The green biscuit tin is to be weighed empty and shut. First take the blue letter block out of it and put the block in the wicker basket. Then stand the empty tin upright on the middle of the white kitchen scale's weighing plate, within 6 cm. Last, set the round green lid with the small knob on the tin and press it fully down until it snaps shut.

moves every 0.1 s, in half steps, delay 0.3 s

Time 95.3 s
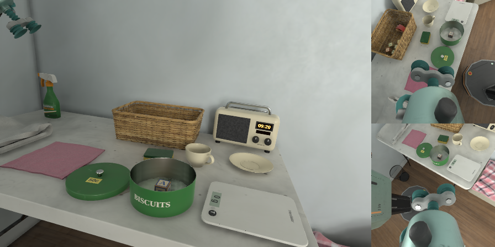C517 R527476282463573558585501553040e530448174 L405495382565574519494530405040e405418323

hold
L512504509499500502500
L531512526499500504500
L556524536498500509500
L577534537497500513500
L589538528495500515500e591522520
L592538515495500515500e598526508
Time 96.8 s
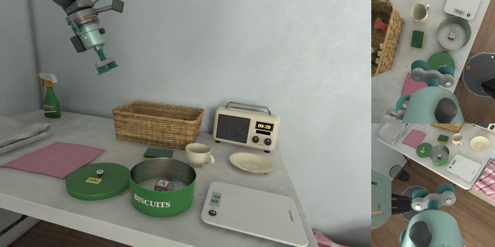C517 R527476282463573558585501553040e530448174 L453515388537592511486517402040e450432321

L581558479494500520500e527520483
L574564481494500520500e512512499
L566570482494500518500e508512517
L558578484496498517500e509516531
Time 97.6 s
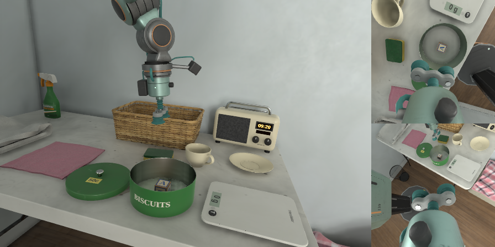C517 R527476282463573558585501553040e530448174 L485544379508600502483503401040e462443322

L503548497
hold
L498502499500500500500
hold
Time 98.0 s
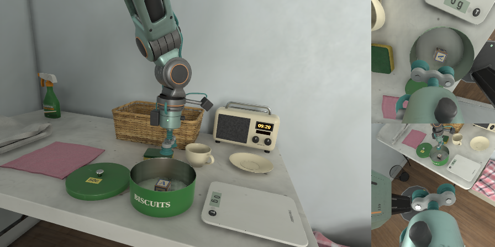C517 R527476282463573558585501553040e530448174 L488560378500600500483500401040e468452328

L500500500
L498512500
L494532501
L494554501
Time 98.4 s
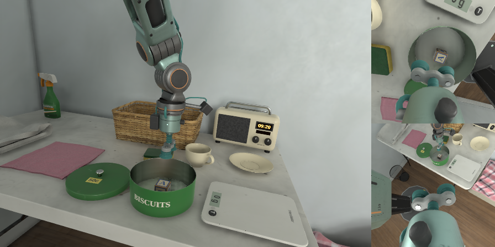C517 R527476282463573558585501553040e530448174 L488560378500600500483500401040e469452328

L494568499500500500460
L496564499e522544515
L498548500
L500534500
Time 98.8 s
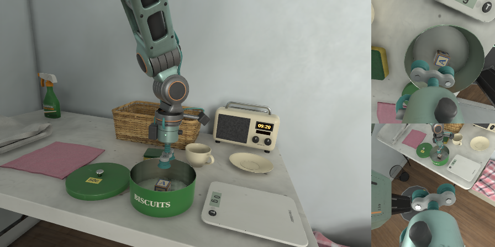C517 R527476282463573558585501553040e530448174 L487571378500600500483500401040e472458332

L500526498
L500516500
L498508500
hold
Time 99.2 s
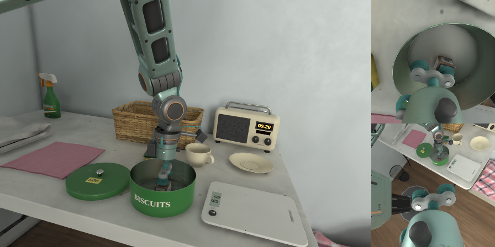C517 R527476282463573558585501553040e530448174 L487580378500600500483500401000e474465334

hold
L500480500
L500452500
L500424500
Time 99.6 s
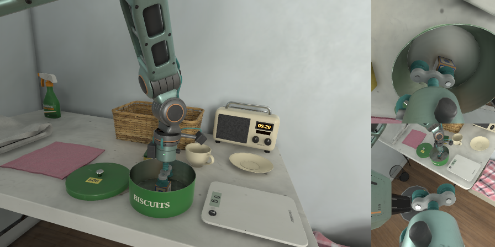C517 R527476282463573558585501553040e530448174 L487580378500600497484497401000e474465336

L499406502508500498500e479440456
L499398513513500493500e474438453
L498402525518500488500e470440458
L496412544521500483500e468450470
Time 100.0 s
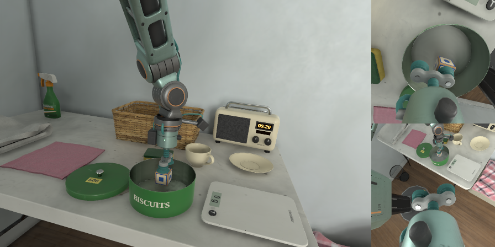C517 R527476282463573558585501553040e530448174 L487565378500600498483498401000e469455331

L492424562524500482500
L492440578528500481500
L491456591532498480500
L490472597535498482500
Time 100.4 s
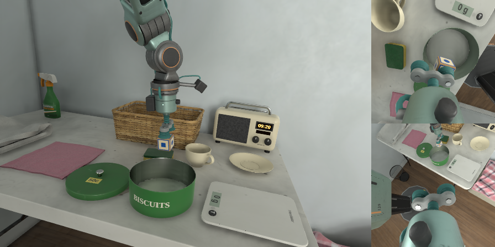C517 R527476282463573558585501553040e530448174 L486545387511599509484511402000e462444326

L489484601537498481500
L489492601539498483500e505520530
L489498601540496485500e509528531
L491500601540496485500e509532537
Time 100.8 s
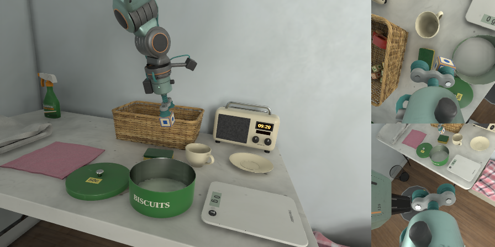C517 R527476282463573558585501553040e530448174 L484538408525592529487533406000e457443333

L489500601540496486500e508534541
L487500602538496489500e506538544
L489502601537496489500e505544546
L489502601535496490500e503548549
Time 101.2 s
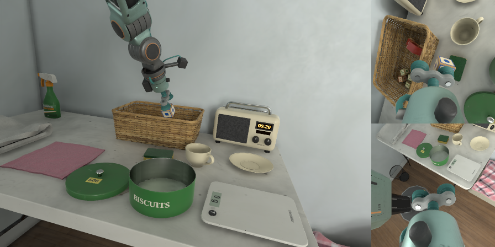C517 R527476282463573558585501553040e530448174 L481538431533579551493556417000e458449343

L489502601533496492500e501552549
L489502601526494496500e496554552
L489502601518494500500e488556554
L489506603511494504500
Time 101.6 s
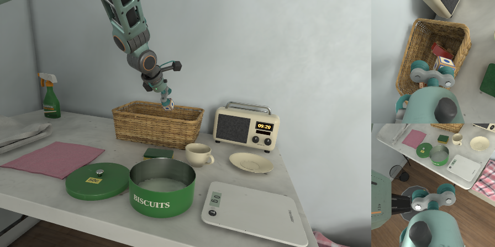C517 R527476282463573558585501553040e530448174 L479538453536565567498572431000e457458355

L489514601502496508500
L491530594492496510500
L493546582488496509500
L494554553491498506500
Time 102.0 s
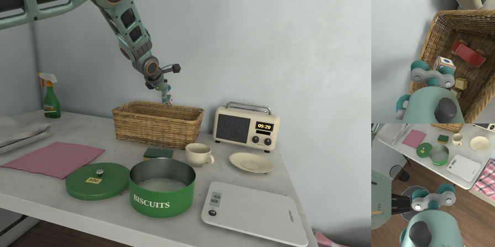C517 R527476282463573558585501553040e530448174 L477539475531564570497575434000e451471369

L498552525495500503500
L500532510
L501510504
hold
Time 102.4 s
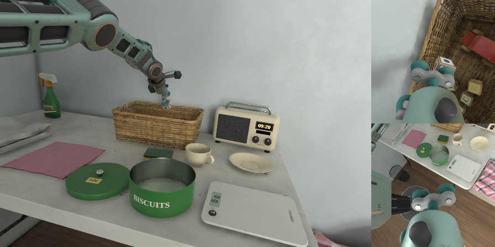C517 R527476283463573558585501553040e530448174 L475549487526573563493567426000e440491382

L500500502508498498500
hold
L503500503508498498500
hold
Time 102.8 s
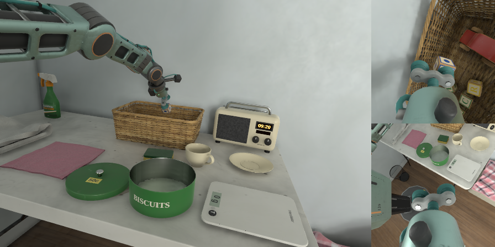C517 R527476282463573558585501553040e530448174 L475550488526573563493567426000e440492382

hold
L500502502
hold
L501514504
